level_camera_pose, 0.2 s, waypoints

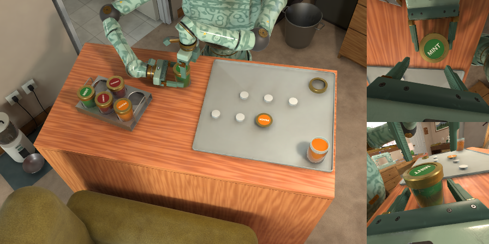R -112 1246 1055, 98 14 -14, -14 -1 -99, 93. L -80 1171 1034, -5 100 -3, 42 5 91, 89. Base. Camera 1297, -7 84 55, 100 9 0
R472811514598514486486499401093 L480793509495600497542505591089 B500500500

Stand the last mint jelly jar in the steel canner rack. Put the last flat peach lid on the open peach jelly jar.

R472811514597518487487499401093 L492795501489599491514511599088
